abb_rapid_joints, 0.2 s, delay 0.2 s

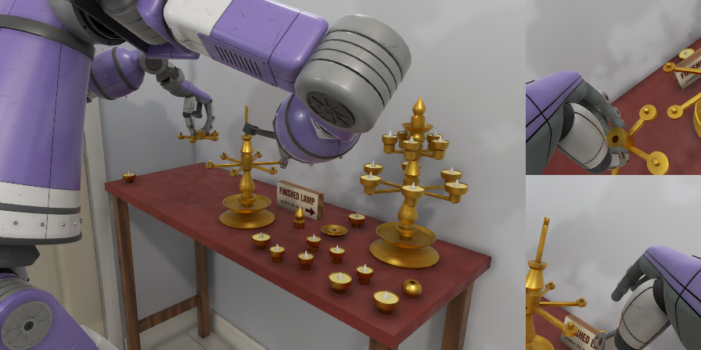R joints -6 75 -12 129 -48 -21 127, 424 -223 204, 50 43 -75, 82 4 56, 28, tips 15 17 124, 15 77 125, 7 44 74, -10 41 66. L joints 64 37 -48 118 35 -82 38, 499 87 212, 3 -1 -100, -94 33 -3, 20, tips 15 -29 124, 24 -64 126, 6 -64 125, -10 -43 56. Torso joints 465. Base. Camera -407 -649 431, 82 49 -29, 51 -86 1
T_ROB_R: MoveAbsJ [-5.9,74.9,-11.7,129.3,-47.8,-21.1,127.2], vmax, fine, tool0;
T_ROB_R: g_MoveTo 28.0;
T_ROB_R: Set_thumb [14.9,17.2,124.4];
T_ROB_R: Set_index [14.7,76.7,125.0];
T_ROB_R: Set_middle [6.5,43.7,73.9];
T_ROB_R: Set_ring [-10.2,40.5,66.1];
T_ROB_L: MoveAbsJ [64.1,36.9,-48.4,117.6,34.8,-81.9,38.0], vmax, fine, tool0;
T_ROB_L: g_MoveTo 20.3;
T_ROB_L: Set_thumb [15.4,-28.6,124.4];
T_ROB_L: Set_index [24.4,-64.0,125.8];
T_ROB_L: Set_middle [5.6,-63.7,124.9];
T_ROB_L: Set_ring [-9.9,-43.4,56.0];
Set_torso [464.8];
Set_base [0.0,0.0,0.0];

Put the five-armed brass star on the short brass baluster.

T_ROB_R: MoveAbsJ [-28.0,49.9,6.2,128.5,-83.7,-20.8,137.8], vmax, fine, tool0;
T_ROB_R: g_MoveTo 28.2;
T_ROB_R: Set_thumb [15.2,17.3,124.4];
T_ROB_R: Set_index [15.1,76.0,125.0];
T_ROB_R: Set_middle [6.5,43.7,74.0];
T_ROB_R: Set_ring [-10.2,40.5,66.2];
T_ROB_L: MoveAbsJ [75.8,28.3,-48.0,118.5,42.1,-93.4,37.5], vmax, fine, tool0;
T_ROB_L: g_MoveTo 5.7;
T_ROB_L: Set_thumb [18.9,-54.7,115.3];
T_ROB_L: Set_index [21.5,-48.5,121.0];
T_ROB_L: Set_middle [5.4,-53.4,120.8];
T_ROB_L: Set_ring [-9.9,-43.5,56.0];
Set_torso [463.5];
